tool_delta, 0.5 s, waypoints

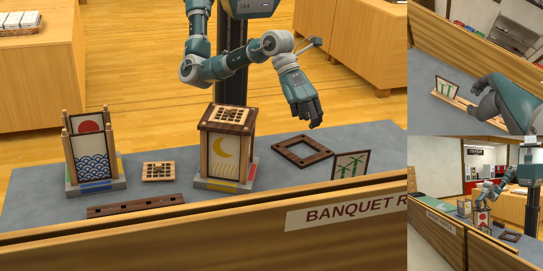R 282 543 988, 26 97 0, 24 -6 -97, 28, tips 15 25 124, 24 68 125, 7 69 125, -10 40 66, -22 39 60. Base. Camera 800, 0 51 86, 100 0 0

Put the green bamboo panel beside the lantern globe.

R598555585496523502499t500500500r500500499l500501500 B500500500
